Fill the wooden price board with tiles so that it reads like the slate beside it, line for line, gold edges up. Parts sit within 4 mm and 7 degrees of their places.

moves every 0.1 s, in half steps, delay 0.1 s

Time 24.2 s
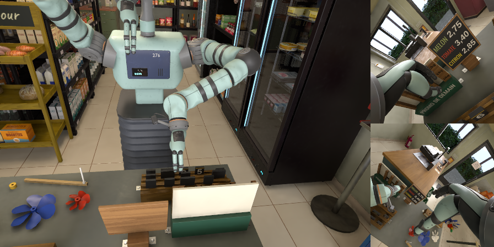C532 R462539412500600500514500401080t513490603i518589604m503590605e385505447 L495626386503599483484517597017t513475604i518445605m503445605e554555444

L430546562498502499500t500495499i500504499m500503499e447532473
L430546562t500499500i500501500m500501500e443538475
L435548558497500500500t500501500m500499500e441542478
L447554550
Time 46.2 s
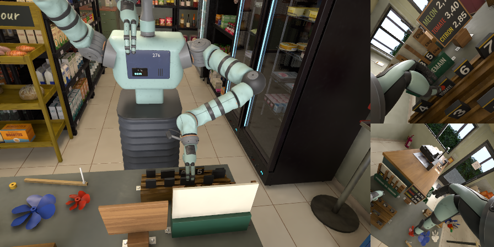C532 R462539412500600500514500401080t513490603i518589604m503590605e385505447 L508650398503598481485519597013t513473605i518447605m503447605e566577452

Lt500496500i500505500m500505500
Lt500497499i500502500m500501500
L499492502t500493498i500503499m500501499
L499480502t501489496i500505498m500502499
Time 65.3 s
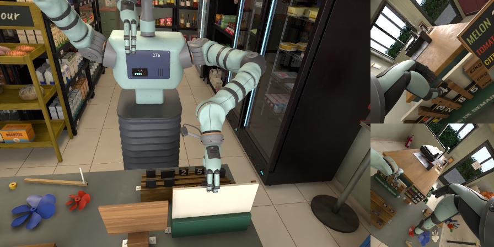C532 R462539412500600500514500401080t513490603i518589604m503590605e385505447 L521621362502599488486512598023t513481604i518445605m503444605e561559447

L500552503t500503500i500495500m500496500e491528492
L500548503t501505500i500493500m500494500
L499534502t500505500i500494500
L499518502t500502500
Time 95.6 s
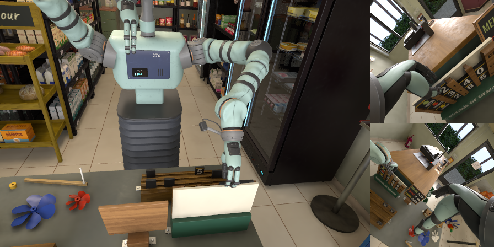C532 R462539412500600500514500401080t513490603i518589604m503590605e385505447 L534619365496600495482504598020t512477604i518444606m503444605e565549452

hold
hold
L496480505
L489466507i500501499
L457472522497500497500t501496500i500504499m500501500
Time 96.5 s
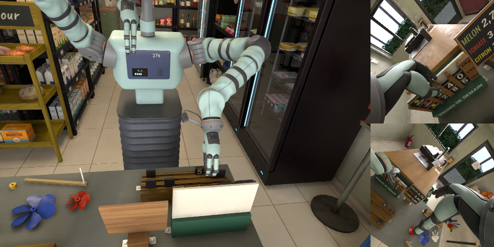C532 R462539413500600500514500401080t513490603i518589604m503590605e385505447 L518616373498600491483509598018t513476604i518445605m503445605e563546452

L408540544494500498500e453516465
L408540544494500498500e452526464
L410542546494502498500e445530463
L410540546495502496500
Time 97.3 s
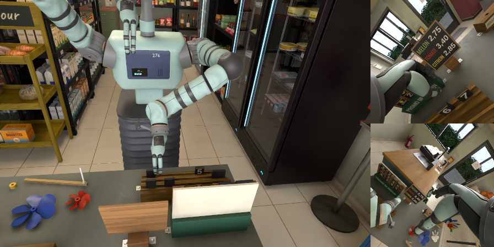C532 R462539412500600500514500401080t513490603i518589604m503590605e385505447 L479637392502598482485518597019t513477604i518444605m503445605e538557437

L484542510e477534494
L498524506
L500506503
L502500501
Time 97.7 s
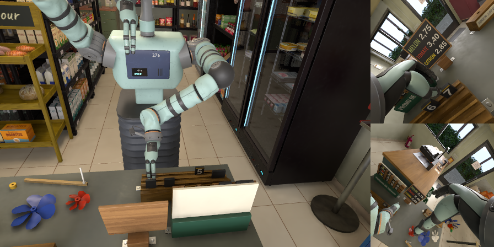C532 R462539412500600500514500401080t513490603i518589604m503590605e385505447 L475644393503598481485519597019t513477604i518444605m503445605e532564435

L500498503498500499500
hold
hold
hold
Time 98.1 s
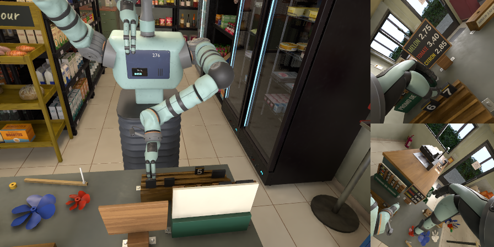C532 R462539412500600500514500401080t513490603i518589604m503590605e385505447 L475645393503598480485520597019t513477604i518444605m503445605e531565435

hold
L502512501
L500528500t500499500i500502500m500502500
L500532500t500496500i500504500m500505500
L500530503500498500500
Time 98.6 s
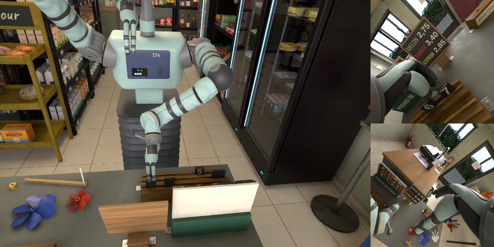C532 R462539412500600500514500401080t513490603i518589604m503590605e385505447 L475648393503598480485520597019t513477604i518445605m503445605e531568435

L500518503i500504500m500505500
Lt500497500i500504500m500505500
Lt500497500i500504500
L500492503i500504500
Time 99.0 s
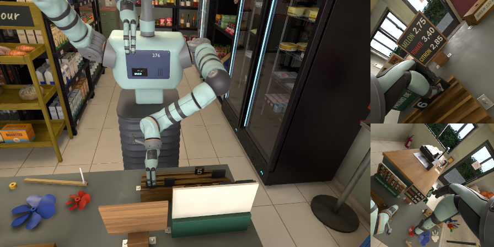C532 R462539412500600500514500401080t513490603i518589604m503590605e385505447 L475652393504598480485520597010t513473604i518449605m503451605e530571435

L500480503t500499500i500501500m500501500
L502462501t500496499i499502499m500502499e506470499
L508434499t501491497i499504498m500503498e514446501
L521412493t501490497i499505498e531432507
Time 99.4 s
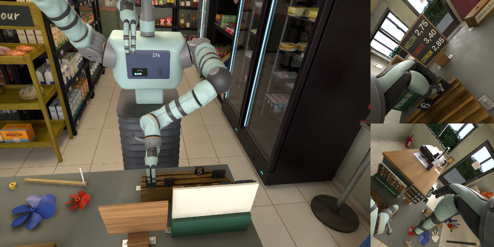C532 R462539412500600500514500401080t513490603i518589604m503590605e385505447 L475648393503598480485520597007t513472604i518452605m503452606e531568435

L545416482502500501500t501490497i500506498m500504499e552436516
L569430471504500501500e565446524
L583440467504502501500e570456531
L586444464504502501500t500491497m501504498e569462535
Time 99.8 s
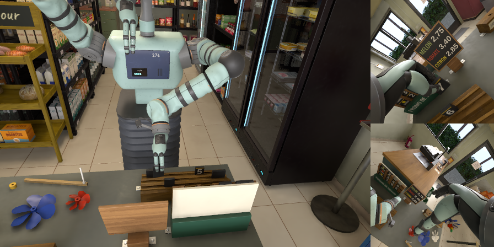C532 R462539412500600500514500401080t513490603i518589604m503590605e385505447 L484631389503598482485518597005t513471604i518452605m503453605e541554438

L586442464e562464537
L584442465503500500500e552468537
L583444464503500500500e547470538
L580448464503500500500
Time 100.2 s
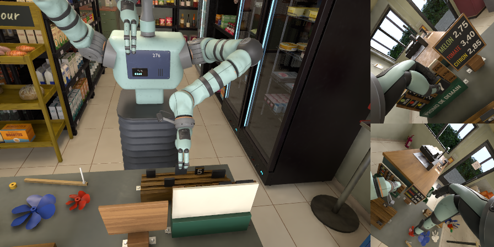C532 R462539412500600500514500401080t513490603i518589604m503590605e385505447 L503619381502599485486516598005t513471604i518453605m504453605e556546447

L571460457503500500500
L554476449503500500500
L532496454
L512506463
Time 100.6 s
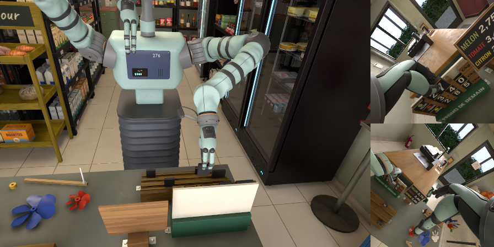C532 R462539412500600500514500401080t513490603i518589604m503590605e385505447 L519611371501599487486513598005t513471604i518453605m504453605e561543451

L501504480
L498500496
hold
hold
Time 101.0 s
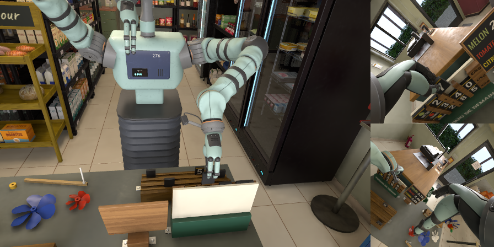C532 R462539412500600500514500401080t513490603i518589604m503590605e385505447 L521613365502599487486513598005t513471604i518453605m504453605e559545449

hold
hold
L498500496500508500500
L499504492498514499500
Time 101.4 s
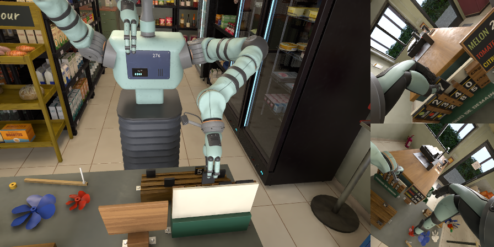C532 R462539412500600500514500401080t513490603i518589604m503590605e385505447 L521613365502599487486513598005t513471604i518453605m504453605e559545449

L501510496498510499500
L499518502t500493498i500504499m500503499
L497520503t500498500i500501500m500501500
L497518503t500501500i500499500m500499500
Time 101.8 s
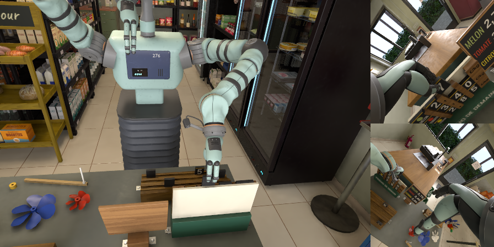C532 R462539412500600500514500401080t513490603i518589604m503590605e385505447 L521616364501599487493513599005t513471604i518453605m504453605e560548449

L500510503t500501500i500499500m500499500
L500502503t500502500i500498500m500498500
L499498502t500502500i500497500m500497500
Lt500506500i500494500m500493500
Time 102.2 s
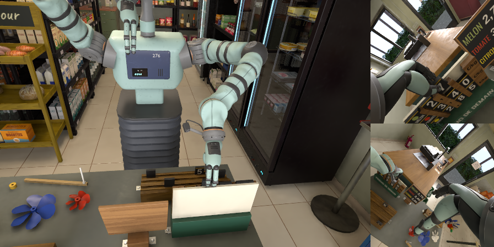C532 R462539412500600500514500401080t513490603i518589604m503590605e385505447 L521619364501599487493513599009t513473604i518451605m504452606e560550448

Lt500505500i500494500m500492500
Lt500503500i500495500
Lt500501500
hold
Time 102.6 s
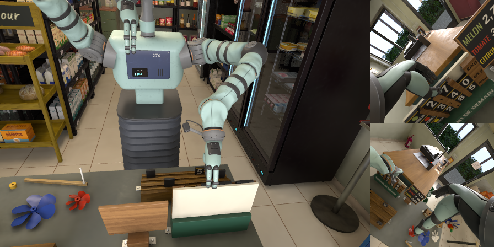C532 R462539412500600500514500401080t513490603i518589604m503590605e385505447 L521619364501599487493513599020t513478604i518445605m504444606e560550448

hold
L499482504500502500500
L500466510500506500500m500501500
L499468533500526500500e522476523
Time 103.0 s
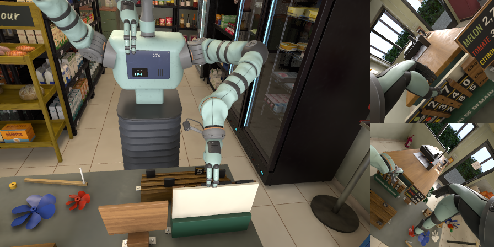C532 R462539412500600500514500401080t513490603i518589604m503590605e385505447 L521617364501599487494513599021t513478604i518444605m504443606e560549449

L500480554502548501500t500499500i500499500
L501498565504564501500i500501500
L501516565506572499500
L502524555503572500500i500501500e539536528
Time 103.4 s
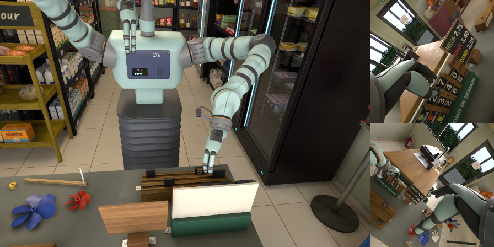C532 R462539413500600500514500401080t513490603i518589604m503590605e385505447 L521615375497599489532511594020t513477604i518444605m504444606e568545457

L500526548501572498500e544578528
L498528550503574500500e535586520
L500528551503576500500e520572513
L499528553501576498500e507562503
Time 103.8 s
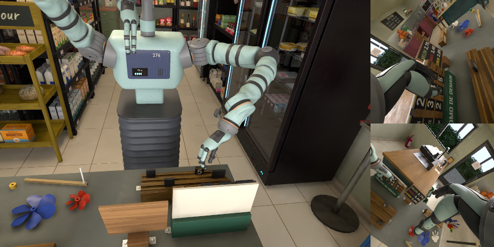C532 R462539412500600500514500401080t513490603i518589604m503590605e385505447 L521621386493600494577509564020t513477604i518445605m504444606e577557463

L497528554503576497500e496552492
L496530553503576497500e490544487
L497528552501574498500e485536483
L497528552501574498500e482528481
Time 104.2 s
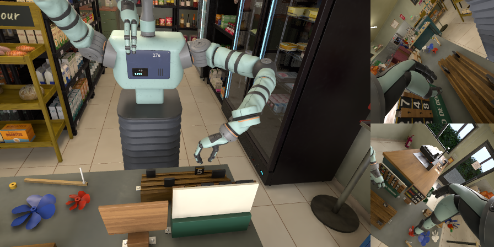C532 R462539412500600500514500401080t513490603i518589604m503590605e385505447 L521628398493600498599507512020t513477604i518445605m504444606e577568463

L499530553501576496500e478524477
L499530553501576496500e476520476
L497528554501576496500
L496530553498576496500
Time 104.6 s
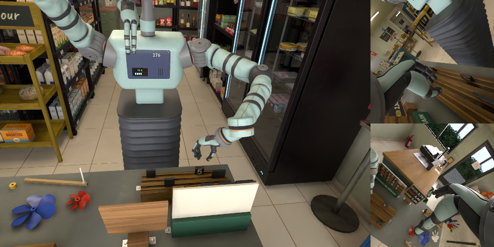C532 R462539412500600500514500401080t513490603i518589604m503590605e385505447 L521635409496600501590505456020t513477604i518445605m504444606e574573459

L497530552498576496500
L499530553500574497500
L498532550500572497500
L497542536497564497500
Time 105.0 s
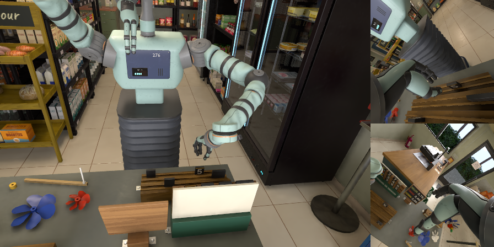C532 R462539412500600500514500401080t513490603i518589604m503590605e385505447 L522642420498600501552502415020t513477604i518445605m504444606e570577456

L498552522498552499500e472528480
L500548510500538497500
L497534503498524499500
L499518502498512499500
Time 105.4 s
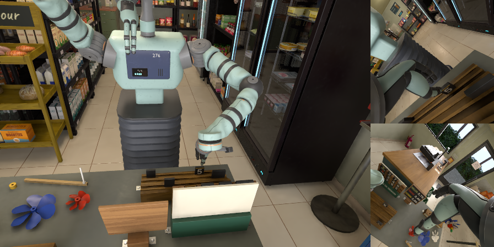C532 R462539412500600500514500401080t513490603i518589604m503590605e385505447 L522653424500600500518500402020t513477604i518445605m504444606e565582452

L499504502498504499500
hold
hold
L499498502500500500500
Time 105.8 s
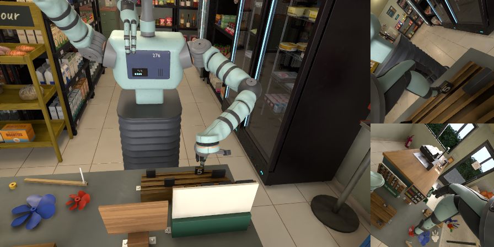C532 R462539412500600500514500401080t513490603i518589604m503590605e385505447 L521655424500600500515500401020t513477604i518445605m504444606e564584452

hold
hold
hold
L499512504
L499526504t500498500i500502500m500503500
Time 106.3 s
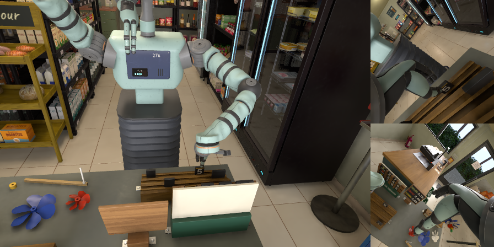C532 R462539412500600500514500401080t513490603i518589604m503590605e385505447 L521655423500600500515500401020t513477604i518445605m504444606e564584452

L497532503t500496500i500504500m500506500
L497530503t500496500
L497518503t500496500i500504500m500506499
Lt500496500i500504500m500505499
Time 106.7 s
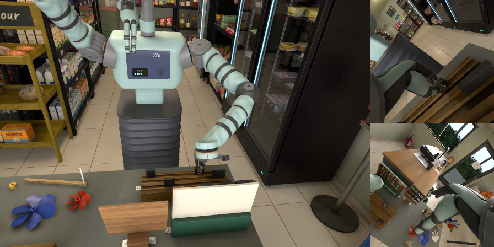C532 R462539412500600500514500401080t513490603i518589604m503590605e385505447 L521662424500600500515500401013t513474604i518448605m504449606e562589452

L500496503t500496500i500504500m500503500
L500492503t500496500i500504500
L499480502500498500500t500497499i500501499m500501499
L499462502500496500500t500493497i499503498m500502498
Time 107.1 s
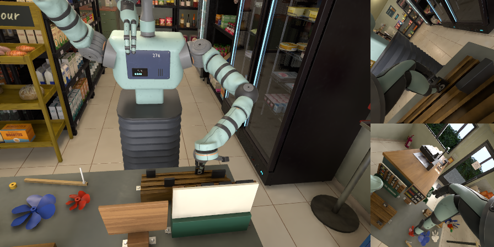C532 R462539412500600500514500401080t513490603i518589604m503590605e385505447 L521662424500600500515500401007t513471605i518451605m504452606e562589452

L499434502500492500500t501490496i499505498m500503498
L499410502500484500500
L496400492500470500500i500506498m500504498
L494404482502454501500
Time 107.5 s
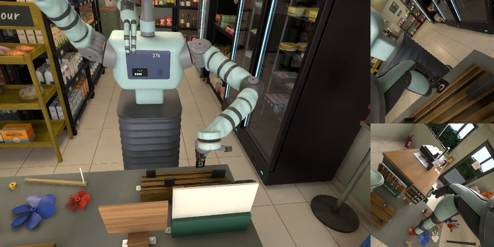C532 R462539412500600500514500401080t513490603i518589604m503590605e385505447 L521649424500600499522499402005t513469604i517451605m504452605e566581453

L491430470502440501500t500492498
L488456457502428501500m500504499
L486468453502424501500e508486506
L488472454502426501500e511486512
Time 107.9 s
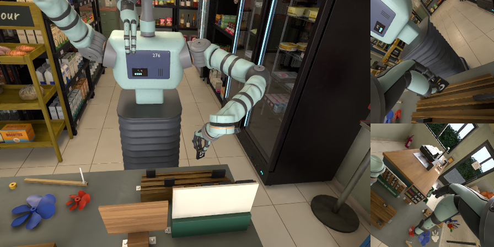C532 R462539412500600500514500401080t513490603i518589604m503590605e385505447 L519633417500600500562500421005t513470604i518452605m503452604e570572455

L487474456500426500500e513488513
L487474456500424500500e514488514
L487472456499424502500e514484514
L488472454497424500500
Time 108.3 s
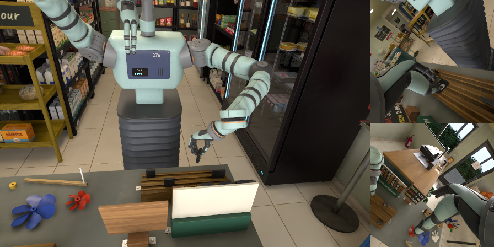C532 R462539412500600500514500401080t513490603i518589604m503590605e385505447 L517628407499600501595501468005t513470604i518452605m503453605e573569457

L486472453497424500500
L485472455499426502500
L487472456499426502500
L487472456497424500500e491448495
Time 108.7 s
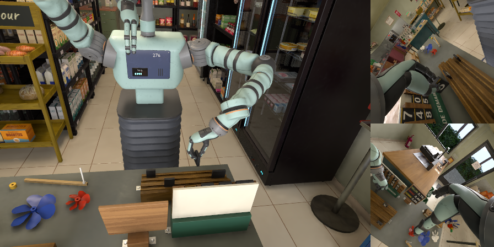C532 R462539412500600500514500401080t513490603i518589604m503590605e385505447 L514622396499600500597501525005t513470604i518452605m503453605e575563460

L485472455497424500500
L485472455497424500500
L484472456498426499500
L484470456498426499500
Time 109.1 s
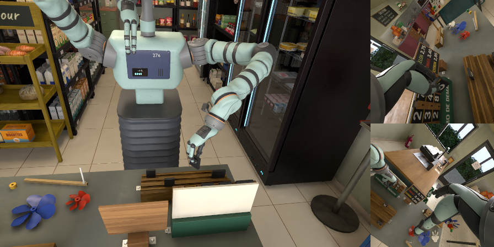C532 R462539412500600500514500401080t513490603i518589604m503590605e385505447 L511617385498600499567502574005t513470604i518452605m503453605e571550458

L485470455498424499500
L486474453498426499500
L491486447498434499500
L498498445497446497500
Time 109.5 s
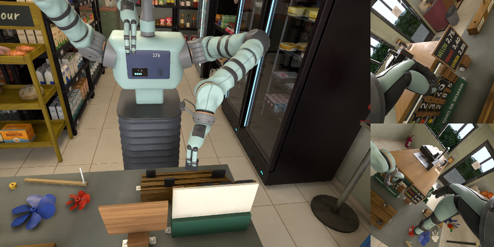C532 R462539412500600500514500401080t513490603i518589604m503590605e385505447 L508611375499600499516501599005t513470604i518452605m503453605e559540451

L502506453497464497500
L503510467498480499500
L503506484
L501500496498498499500
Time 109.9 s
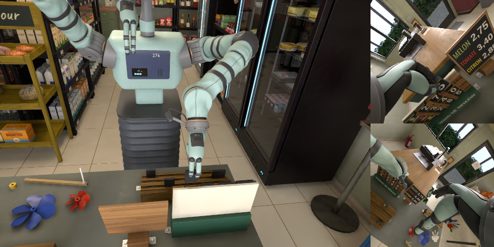C532 R462539412500600500514500401080t513490603i518589604m503590605e385505447 L508612364499600498487502599005t513470604i518452605m503453605e549542444

hold
hold
L499498502498500499500
L499498502
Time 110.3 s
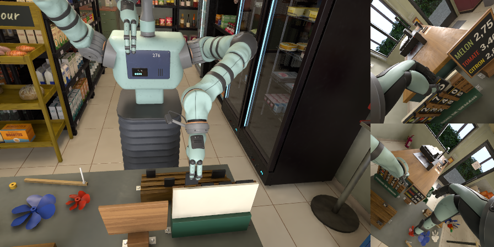C532 R462539412500600500514500401080t513490603i518589604m503590605e385505447 L509612363500600498486502599005t513470604i518452605m503453605e548542444

hold
hold
L500500497503508500500
L499504492503516500500
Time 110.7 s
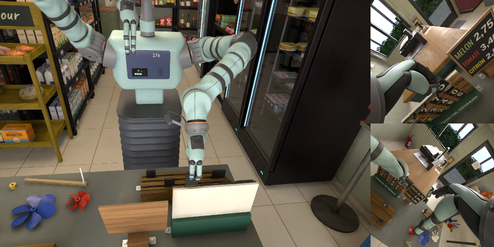C532 R462539412500600500514500401080t513490603i518589604m503590605e385505447 L509613363500600497486503599005t513470604i518452605m503453605e548542444

L499512494501512498500
L500518500500504500500t500493498i500503499
L497520503t500498499i500501499m500501499e494510495
L499518504t500501500i500499500m500499500
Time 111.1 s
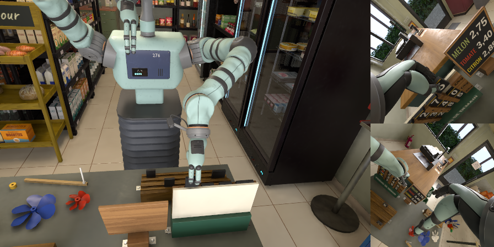C532 R462539412500600500514500401080t513490603i518589604m503590605e385505447 L509616362500600499493501600005t513470604i518452605m503453605e548546443

L500510503t500501500i500499500m500498500
Lt500502500i500498500m500498500
L499498502t500502500i500497500m500497500
Lt500506500i500494500m500493500
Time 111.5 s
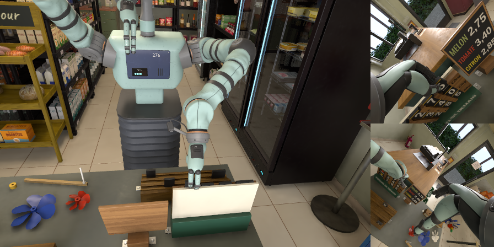C532 R462539412500600500514500401080t513490603i518589604m503590605e385505447 L509619362500600499493501600009t513472604i518450605m503451605e547547442

hold
Lm500495500
hold
hold
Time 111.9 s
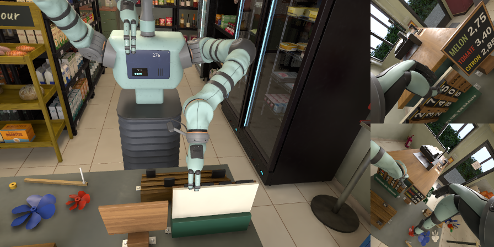C532 R462539412500600500514500401080t513490603i518589604m503590605e385505447 L508619362500600499493501600020t513477604i518445605m503444605e547547442

hold
L499482504
L500466510t500503500i500497500m500497500
L496456537497498500500t500507500i500493500m500493500
L489452568496496499500t500503500i500497500m500497500
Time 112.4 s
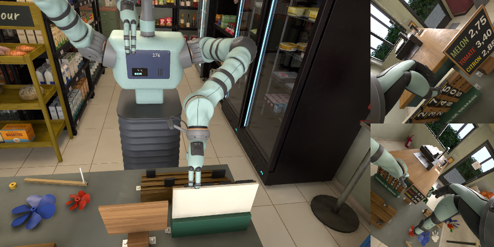C532 R462539412500600500514500401080t513490603i518589604m503590605e385505447 L509616362500600498493502600022t513478604i518444605m503443605e548545443

L487454587493494499500t500507500i500493500m500494500
L485458596493492499500t500503500i500498500m500498500
L486462594494494498500t500508500i500492500m500493500e517450537
L487466587494494498500t500502500i500498500m500498500
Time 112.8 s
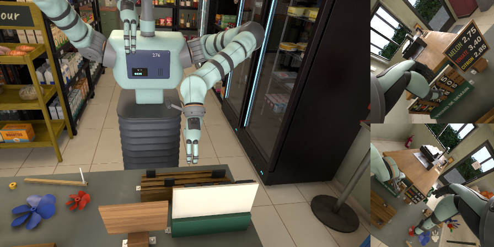C532 R462539413500600500514500401080t513490603i518589604m503590605e385505447 L506606379501600493489507599034t513484604i518437605m503437605e555533451

L489476565t500507500i500493500m500493500
L493484541500496500500t500510500i500490500m500490500
L497490520500498500500t500514500i500486500m500486500
L498496509
